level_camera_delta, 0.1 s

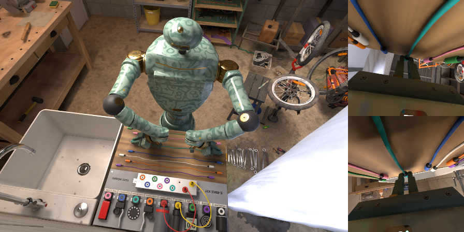R -206 973 463, -78 61 10, -12 0 -99, 11. L 284 972 403, 78 62 -10, 12 1 99, 11. Base. Camera 997, 2 83 55, 100 -3 0

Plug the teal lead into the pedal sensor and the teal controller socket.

R501472495499504492489 L495468497501495509489
